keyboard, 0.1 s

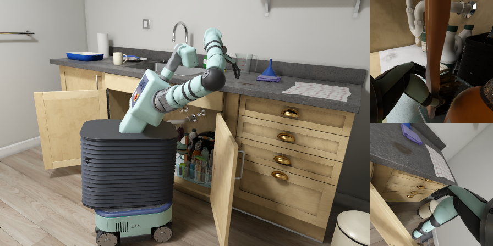R 218 212 1334, 0 100 0, 98 0 21, 81, tips 13 -10 103, 18 89 104, 3 90 105. L 48 963 1992, 57 71 42, 66 -8 -75, 50, tips 13 -7 104, 18 -70 105, 4 -70 105. Camera 1099, 1 33 94, 100 -4 0

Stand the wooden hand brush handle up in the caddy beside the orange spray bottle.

L> r3
